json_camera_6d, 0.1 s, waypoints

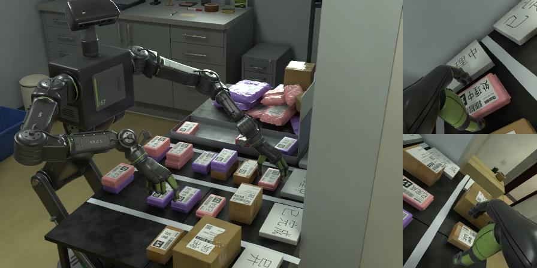R -129 201 1650, 9 90 42, 90 11 -43, 84, tips 15 -3 125, 24 96 126, 6 96 126, -10 40 66, -21 39 60. L 279 163 1975, 9 90 42, -89 -12 43, 78, tips 15 0 124, 24 -94 125, 7 -94 125, -10 -43 56, -22 -41 51. Base. Camera 1073, -2 -89 -45
{"right": {"position": [-0.129, 0.201, 1.650], "rotation": [0.436, -0.417, 0.797, 0.895, 0.112, -0.431], "gripper": 0.084, "thumb": [0.015, -0.003, 0.125], "index": [0.024, 0.096, 0.126], "middle": [0.006, 0.096, 0.126], "ring": [-0.010, 0.040, 0.066], "little": [-0.021, 0.039, 0.060]}, "left": {"position": [0.279, 0.163, 1.975], "rotation": [-0.439, 0.415, -0.797, -0.894, -0.115, 0.433], "gripper": 0.078, "thumb": [0.015, 0.000, 0.124], "index": [0.024, -0.094, 0.125], "middle": [0.007, -0.094, 0.125], "ring": [-0.010, -0.043, 0.056], "little": [-0.022, -0.041, 0.051]}, "base": [0.000, 0.000, 0.000]}

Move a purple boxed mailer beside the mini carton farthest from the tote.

{"right": {"position": [-0.138, 0.197, 1.703], "rotation": [0.449, -0.418, 0.790, 0.889, 0.120, -0.442], "gripper": 0.085, "thumb": [0.015, -0.004, 0.125], "index": [0.024, 0.096, 0.126], "middle": [0.006, 0.096, 0.126], "ring": [-0.010, 0.040, 0.066], "little": [-0.021, 0.039, 0.060]}, "left": {"position": [0.268, 0.123, 1.966], "rotation": [-0.433, 0.415, -0.800, -0.897, -0.109, 0.428], "gripper": 0.086, "thumb": [0.015, 0.004, 0.124], "index": [0.024, -0.096, 0.126], "middle": [0.007, -0.097, 0.125], "ring": [-0.010, -0.041, 0.061], "little": [-0.021, -0.040, 0.055]}, "base": [0.000, 0.000, 0.000]}
